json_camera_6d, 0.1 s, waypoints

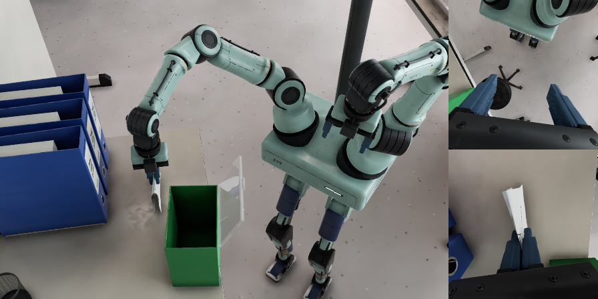R -198 81 1374, 2 67 74, 99 -11 7, 6. L 281 -26 1125, 0 47 88, 89 39 -21, 81. Camera 1154, -2 -66 -75
{"right": {"position": [-0.198, 0.081, 1.374], "rotation": [-0.134, -0.736, 0.663, 0.991, -0.113, 0.074], "gripper": 0.006}, "left": {"position": [0.281, -0.026, 1.125], "rotation": [0.447, -0.787, 0.425, 0.895, 0.394, -0.210], "gripper": 0.081}}

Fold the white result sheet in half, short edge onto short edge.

{"right": {"position": [-0.119, 0.011, 1.333], "rotation": [-0.308, -0.706, 0.638, 0.951, -0.242, 0.191], "gripper": 0.007}, "left": {"position": [0.209, -0.044, 1.152], "rotation": [0.130, -0.990, 0.058, 0.976, 0.138, 0.171], "gripper": 0.071}}
